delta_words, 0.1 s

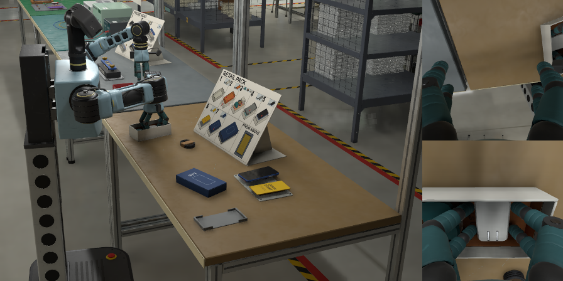R -235 936 2428, 0 100 0, 83 0 56, 46, tips 19 -31 131, 19 31 131, -19 31 131, -19 -31 131. L -303 765 2617, 0 100 0, 22 0 -97, 112, tips 19 66 131, 19 -66 131, -19 -66 131, -19 66 131. Base. Camera 962, 0 38 93, 100 -1 0

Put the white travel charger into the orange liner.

R open 3t500499500i500501500m500501500r500498500 L right 0 tipaway 0 B500500500
